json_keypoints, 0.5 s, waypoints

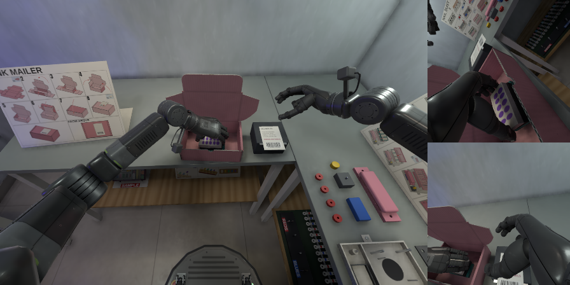R 524 -216 1004, 11 76 -65, 99 -14 0, 66, tips 15 6 125, 24 87 125, 7 87 125, -10 41 66, -21 40 59. L 531 7 830, 34 -5 -94, 7 100 -3, 86, tips 15 8 124, 21 -94 126, 4 -92 126, -12 -90 121, -28 -92 108. Base. Head 0 50. Camera 86 -2 1384, 62 0 -79, 0 -100 0
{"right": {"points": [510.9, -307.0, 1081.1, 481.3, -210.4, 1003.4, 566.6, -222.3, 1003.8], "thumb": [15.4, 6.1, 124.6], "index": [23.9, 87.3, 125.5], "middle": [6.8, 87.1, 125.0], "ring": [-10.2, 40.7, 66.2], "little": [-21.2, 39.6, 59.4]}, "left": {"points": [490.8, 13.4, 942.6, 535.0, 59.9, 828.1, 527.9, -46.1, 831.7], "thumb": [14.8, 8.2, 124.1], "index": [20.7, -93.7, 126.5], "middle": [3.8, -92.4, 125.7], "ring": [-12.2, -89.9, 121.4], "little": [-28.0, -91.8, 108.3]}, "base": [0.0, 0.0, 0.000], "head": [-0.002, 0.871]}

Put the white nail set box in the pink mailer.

{"right": {"points": [511.0, -305.0, 1081.1, 481.0, -208.3, 1003.4, 566.9, -220.3, 1003.8], "thumb": [15.5, 6.2, 124.6], "index": [23.8, 87.5, 125.5], "middle": [6.8, 87.2, 125.1], "little": [-20.9, 39.6, 59.5]}, "left": {"points": [490.8, 15.4, 942.6, 534.5, 54.5, 828.4, 528.4, -36.7, 831.4], "thumb": [13.9, -2.1, 126.3], "index": [20.7, -91.7, 126.7], "middle": [4.6, -82.5, 124.2], "ring": [-12.3, -89.7, 121.4]}, "base": [0.3, 0.0, 0.000], "head": [-0.005, 0.870]}
